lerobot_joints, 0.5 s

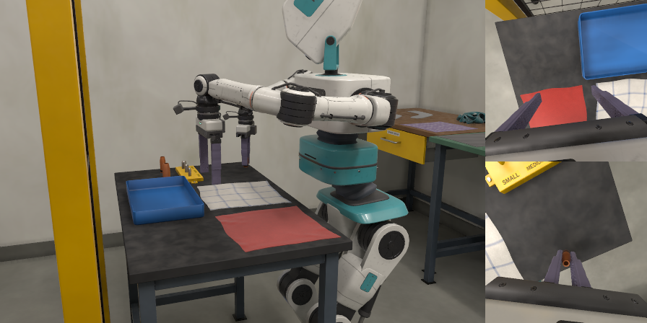R joints 77 121 -91 133 -94 76 -133, 202 -475 846, 1 0 -100, -57 -82 0, 20. L joints 96 20 -85 82 -85 97 -117, 499 73 961, 0 0 -100, 0 -100 0, 128. Torso joints 320. Base. Camera 812 1323 1313, -31 -92 -24, -95 32 -1
{"right_j1.pos": 76.6, "right_j2.pos": 120.8, "right_j3.pos": -90.8, "right_j4.pos": 132.8, "right_j5.pos": -93.6, "right_j6.pos": 76.0, "right_j7.pos": -132.7, "right_grip.pos": 16, "left_j1.pos": 96.3, "left_j2.pos": 20.0, "left_j3.pos": -85.4, "left_j4.pos": 82.2, "left_j5.pos": -85.0, "left_j6.pos": 97.5, "left_j7.pos": -117.2, "left_grip.pos": 100, "t1.pos": 320.0, "forward.pos": 0.0, "left.pos": 0.0, "turn_left.pos": 0.0}

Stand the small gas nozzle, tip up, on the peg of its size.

{"right_j1.pos": 76.2, "right_j2.pos": 97.0, "right_j3.pos": -79.3, "right_j4.pos": 118.1, "right_j5.pos": -90.0, "right_j6.pos": 86.5, "right_j7.pos": -123.9, "right_grip.pos": 0, "left_j1.pos": 96.3, "left_j2.pos": 20.0, "left_j3.pos": -85.4, "left_j4.pos": 82.2, "left_j5.pos": -85.0, "left_j6.pos": 97.5, "left_j7.pos": -117.2, "left_grip.pos": 100, "t1.pos": 320.0, "forward.pos": 0.0, "left.pos": 0.0, "turn_left.pos": 0.0}
